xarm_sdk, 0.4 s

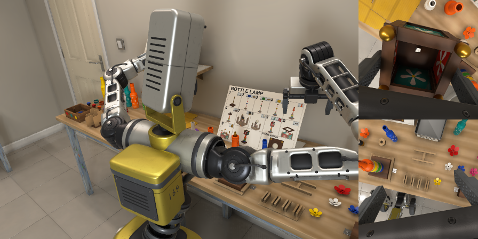R 345 -319 396, 41 12 -91, 28 -96 0, 110. L 483 255 344, 0 0 -100, 25 -97 0, 103. Base. Camera -498 -443 770, 73 53 -43, 55 -83 -10
right.set_servo_cartesian([344.8, -318.6, 395.5, 179.8, -25.0, 16.2])
right.set_gripper_position(850)
left.set_servo_cartesian([482.6, 254.9, 343.9, 179.9, 0.3, 14.4])
left.set_gripper_position(796)
base.move(0.0, 0.0, 0.0)

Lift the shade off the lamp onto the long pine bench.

right.set_servo_cartesian([344.8, -318.5, 396.0, 179.8, -25.0, 16.3])
left.set_servo_cartesian([507.1, 338.9, 332.7, 180.1, 0.1, -2.2])
left.set_gripper_position(755)
base.move(-0.2, 0.0, 0.0)
